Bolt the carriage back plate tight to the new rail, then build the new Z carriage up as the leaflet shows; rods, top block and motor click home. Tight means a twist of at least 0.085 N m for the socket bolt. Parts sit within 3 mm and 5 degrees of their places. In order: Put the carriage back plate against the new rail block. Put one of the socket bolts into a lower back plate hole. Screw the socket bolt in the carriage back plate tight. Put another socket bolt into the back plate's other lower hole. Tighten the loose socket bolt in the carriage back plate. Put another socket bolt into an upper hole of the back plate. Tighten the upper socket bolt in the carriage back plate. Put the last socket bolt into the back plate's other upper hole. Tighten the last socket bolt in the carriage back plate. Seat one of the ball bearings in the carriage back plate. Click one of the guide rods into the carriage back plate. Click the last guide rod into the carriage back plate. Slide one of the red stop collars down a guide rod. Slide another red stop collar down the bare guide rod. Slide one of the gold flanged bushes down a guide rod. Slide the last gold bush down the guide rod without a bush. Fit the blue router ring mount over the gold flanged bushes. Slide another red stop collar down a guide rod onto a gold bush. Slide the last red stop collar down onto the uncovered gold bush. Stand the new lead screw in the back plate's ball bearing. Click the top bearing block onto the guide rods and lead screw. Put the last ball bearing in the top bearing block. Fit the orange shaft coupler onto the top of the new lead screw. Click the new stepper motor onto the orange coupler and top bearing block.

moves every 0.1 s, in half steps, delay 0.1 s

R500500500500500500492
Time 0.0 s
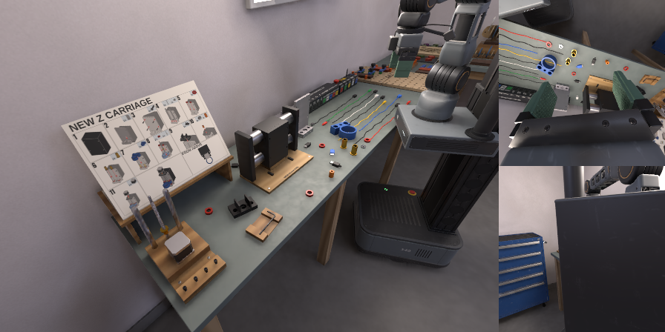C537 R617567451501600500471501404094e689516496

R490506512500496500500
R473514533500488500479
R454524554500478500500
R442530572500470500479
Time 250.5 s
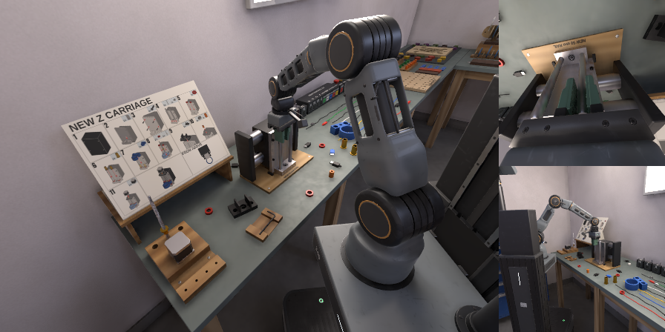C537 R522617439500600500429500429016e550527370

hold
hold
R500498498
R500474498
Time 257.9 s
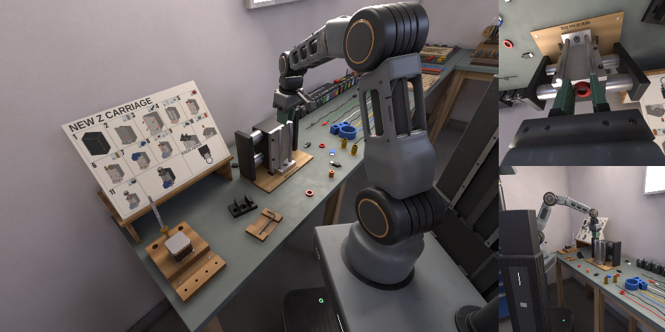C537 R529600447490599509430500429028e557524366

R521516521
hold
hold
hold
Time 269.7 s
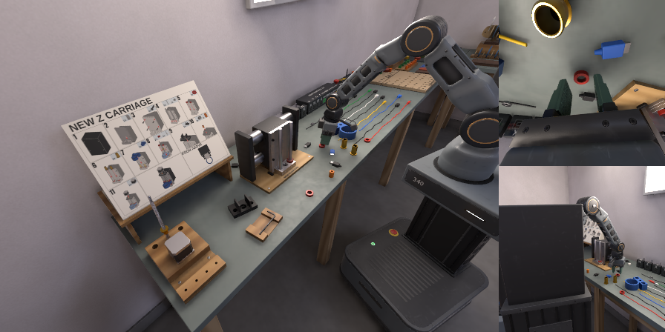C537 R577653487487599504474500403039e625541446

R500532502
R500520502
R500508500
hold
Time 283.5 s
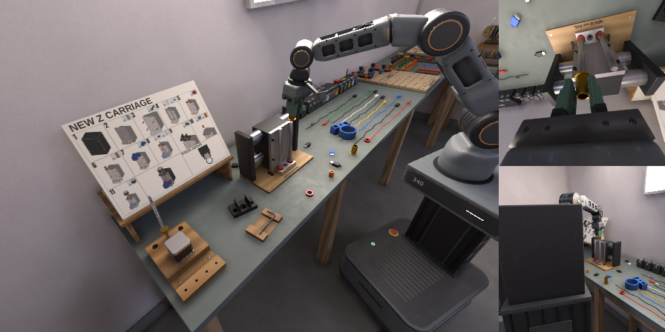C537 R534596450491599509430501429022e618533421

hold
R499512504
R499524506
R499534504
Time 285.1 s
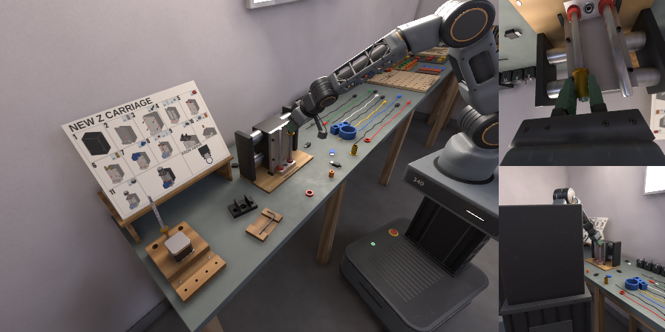C537 R532613452457579543430500429022e624528415

R498562500
R498578500
R500580500
R500580500
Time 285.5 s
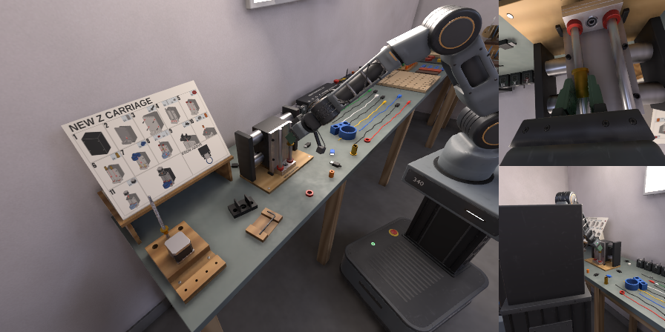C537 R532626452454576546429500429022e619532416

R500576500
R500562500
R500544500
R500520500
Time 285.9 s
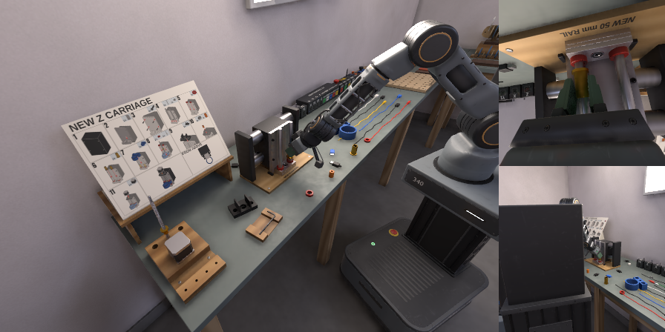C537 R532642452454576546429500429022e610540418

R500506500
hold
hold
R498498500500500500506
hold
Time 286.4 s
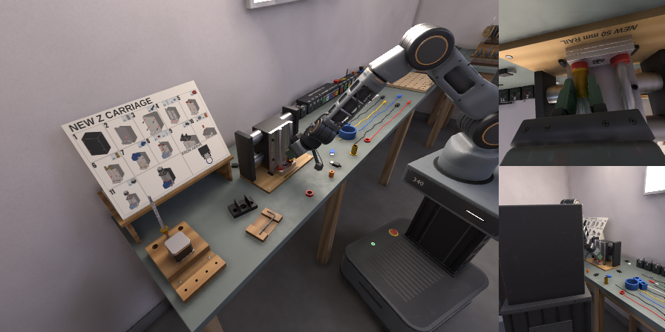C537 R532643452454576546429500429022e610541418

hold
hold
R500500500
hold
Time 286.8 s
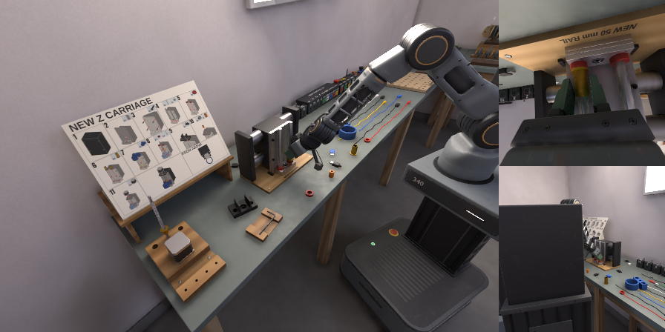C537 R532643452454576546429500429028e610541418

R511494492
R525480476
R541474476500506500500
R555478490500518500500
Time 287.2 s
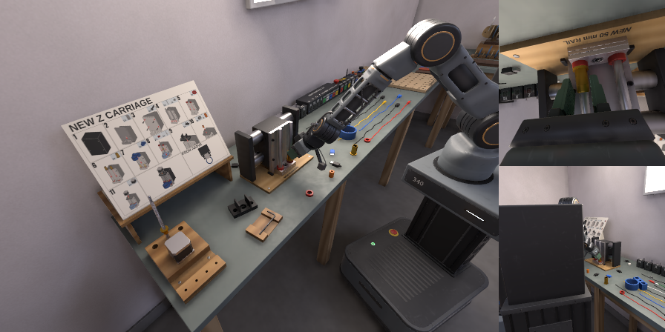C537 R537639448455576547428500430028e614536415

R566488510500528500503
R576492523500534500500
R581496528500538500505
R581500530500538500500
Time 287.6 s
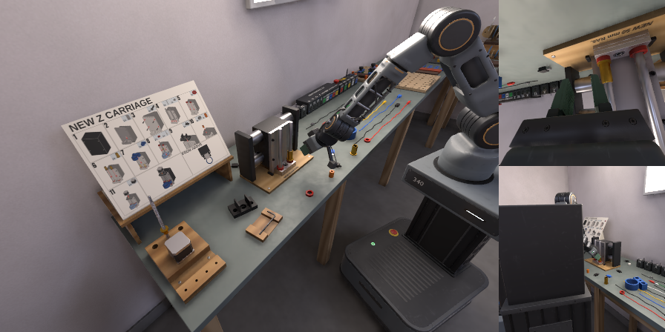C537 R552637452466576556414500449033e619531415

R579500530500538500500
R578496531500538500500
R576494531500540498503
R575492529500538498500
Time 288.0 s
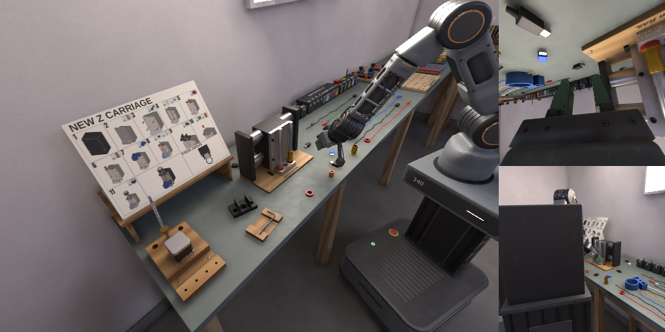C537 R569636458483576563403500474036e624528416

R577492529500538500500
R579494528500538500500
R579498528500538500500
R579504528500538498500
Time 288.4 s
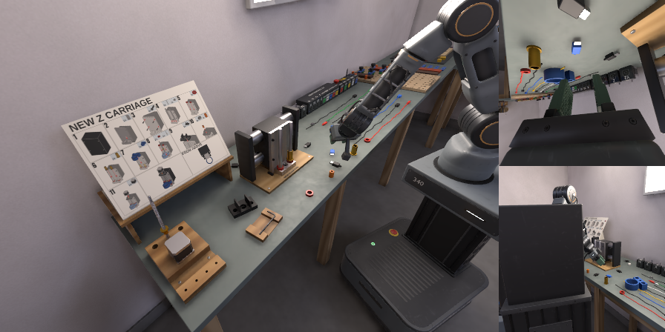C537 R586635464501576565400499502036e629526418

R579510526500538498500
R578518522502538500500
R567524516502534500500
R548528509500526500500
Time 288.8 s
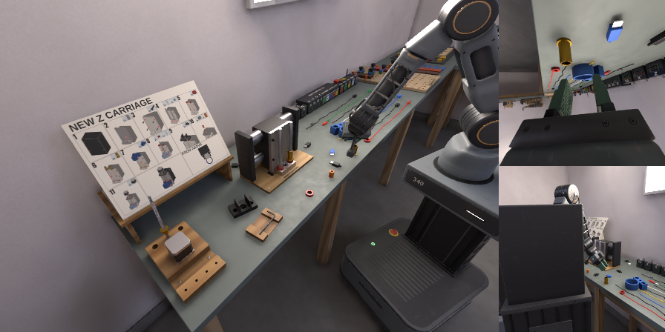C537 R600638468517575564403500526036e630525420

R527522504500518500500
R510510500
R502502500
hold
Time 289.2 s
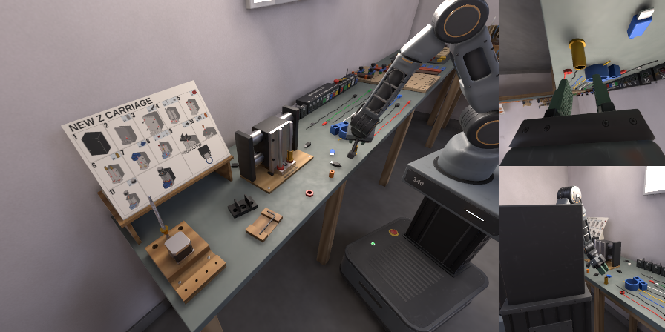C537 R605641469523575562407499536036e628527423

hold
R498526500
R496550501
R496560501
R500552500
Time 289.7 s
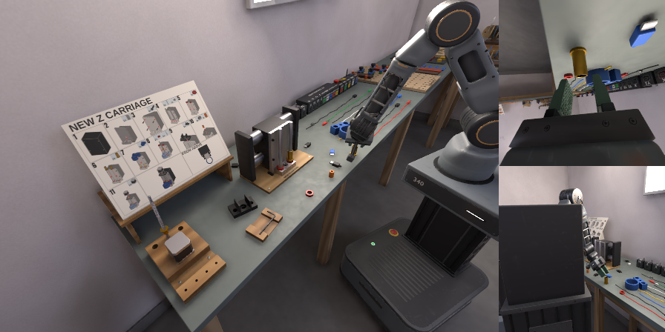C537 R605647469523575561407500536036e624531425

R502532498
R500512498
hold
hold
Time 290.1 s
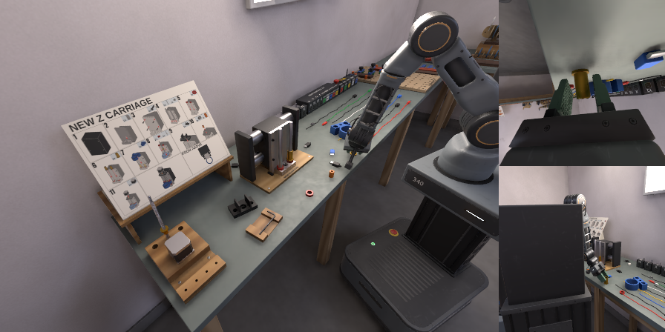C537 R605654469523575562407500536036e618536427

R500500500498500498497
hold
R500500502500500500500
hold
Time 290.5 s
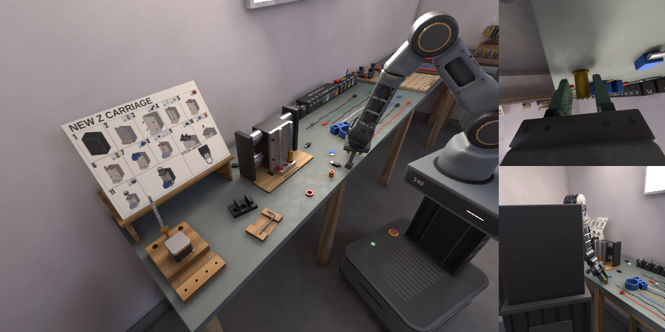C537 R605654469524576561407501536036e618536427

R500500500500500500497
hold
R500500500500500500497
hold
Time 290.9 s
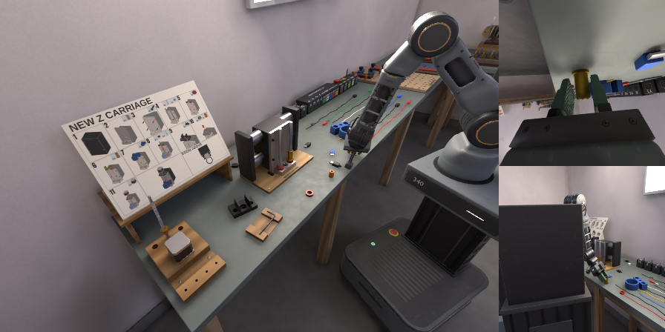C537 R605654469524576561407500536027e618536427

R500500500500500500497
hold
R500498500500500500497
hold
R500500500
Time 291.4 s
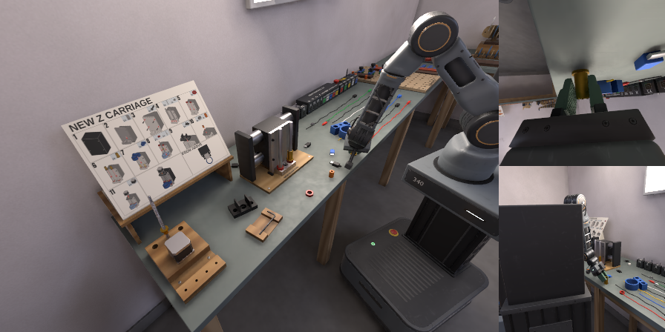C537 R605654469524576561407500536022e618536427

hold
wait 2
R492472499500494500500
R479442495500486500500
R459426482500478500500
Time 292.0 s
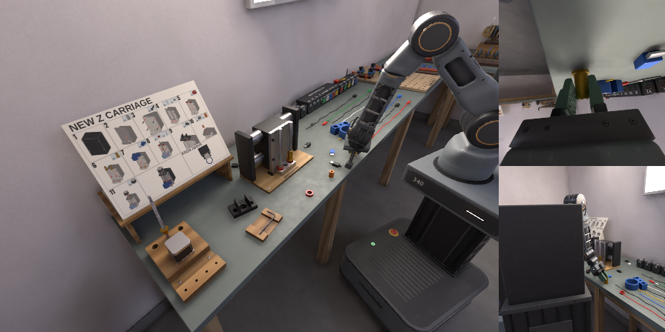C537 R604652469523576561406501534022e620534427

R436426467500470500500
R421432459500466500500
R418436454502464500500
R414442454502464500500
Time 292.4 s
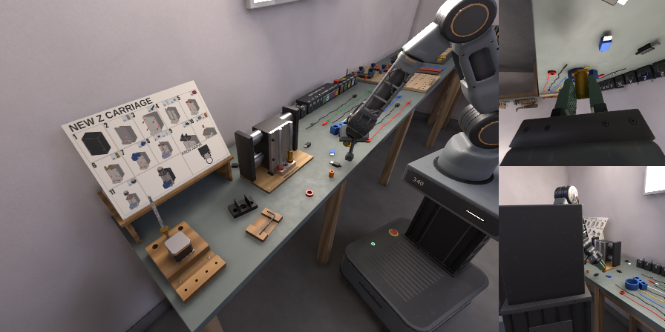C537 R592637463510576564401500514022e629526418

R409442457500464500500
R408442466498462500500
R408440470500462500500
R410438467500462502500
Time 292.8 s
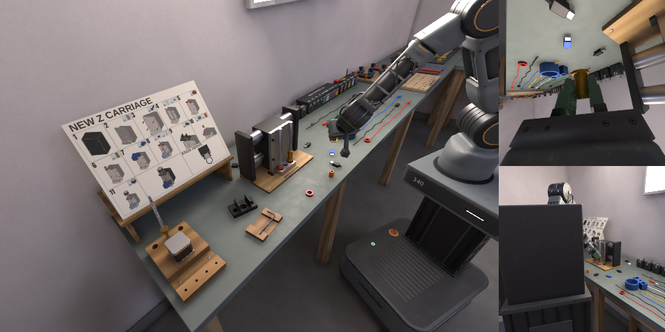C537 R571623454490576564401500484022e633523411

R412436465500462500500
R414434465500462500500
R412434465500464500500
R408438468500464502500
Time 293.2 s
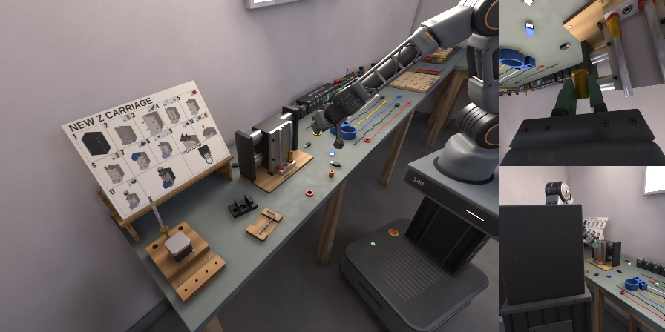C537 R554611447475576560408501461022e634522410

R405444472500466502500
R402452479500466500500
R404460482500468500500
R422480490500476500500
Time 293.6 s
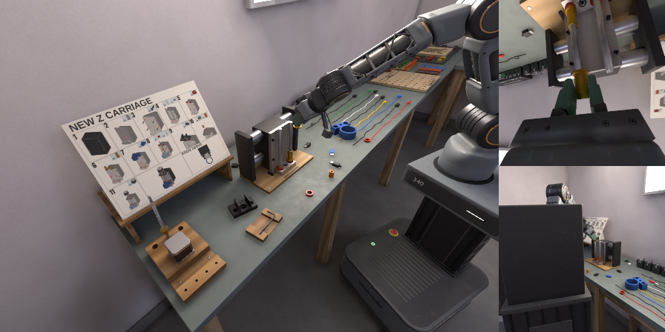C537 R531598441459576550423500437022e628525409

R445498494500484500500
R471506498500490502500
R492502499500496502500
hold
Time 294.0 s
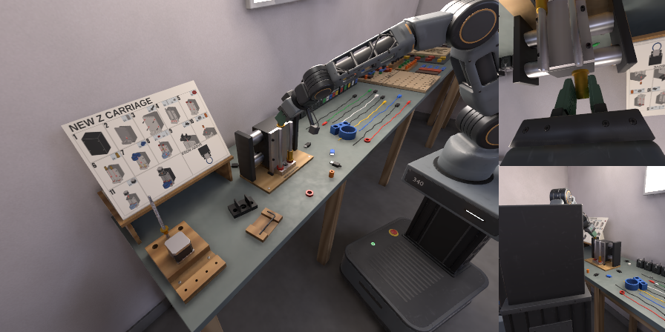C537 R521597440454576546430500429022e623528410

hold
hold
hold
R500512502
R499524504
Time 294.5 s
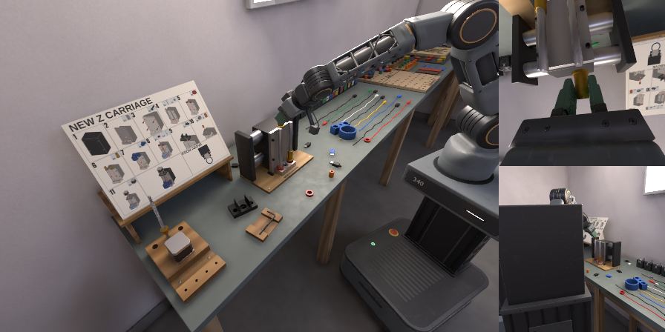C537 R521598440453576546430500429022e623528410

R499530504502500498500
R500530502
R500536498
R500542500
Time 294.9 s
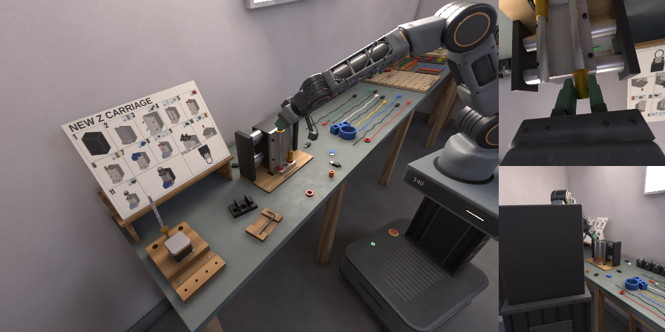C537 R521605440454576546430501429022e620530410

R500554500
R502566500
R500574500
R500576500
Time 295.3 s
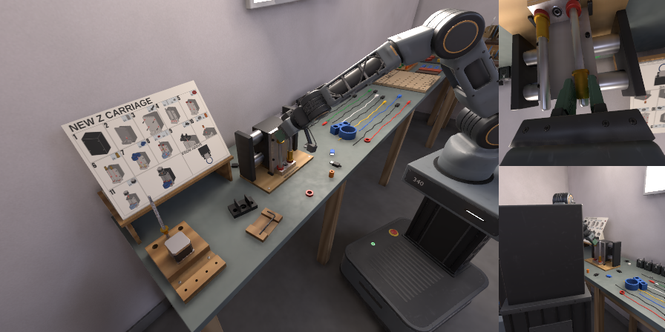C537 R521616441454576546430501429022e617533410

R502578500
R502578500
R500574500
R500568500
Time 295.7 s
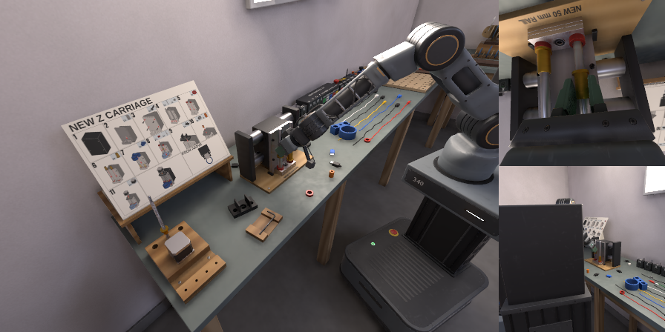C537 R521635441454576546430501429022e608541411

R500554500
R500538500
R500518500
hold
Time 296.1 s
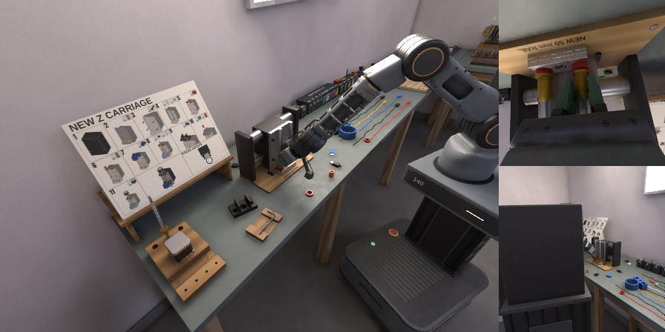C537 R521643441454576546430501429022e605546412

R502500500
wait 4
R500500500500502500506
hold
hold
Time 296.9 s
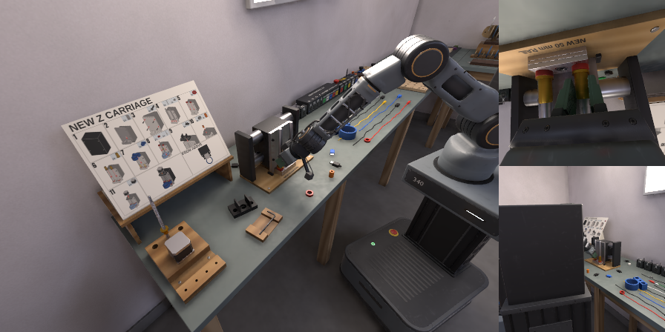C537 R521643441455576547429501429022e604546412

hold
hold
hold
R509492491
